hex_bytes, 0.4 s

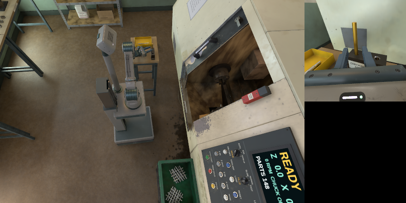R -2 1466 1293, 87 8 49, 49 -2 -87, 33. Base. Camera 1545, 1 91 42, 100 -1 0

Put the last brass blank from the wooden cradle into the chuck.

9D084C60370E83395D940800800800
